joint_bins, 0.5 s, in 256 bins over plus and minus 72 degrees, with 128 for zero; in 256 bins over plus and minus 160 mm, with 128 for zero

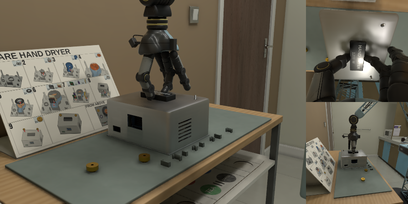R joints 3 29 4 105 -3 46 85, 701 1 147, 0 0 -100, 13 -99 0, 37, tips 0 -30 175, 30 96 176, 0 29 177, -30 108 170. Torso joints 522. Camera 14 625 339, 73 -64 -24, -66 -75 -1

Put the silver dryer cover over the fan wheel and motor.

128 128 128 128 128 128 128 92 128 96 138 128 142 120 128 171 146 128 137 121 128
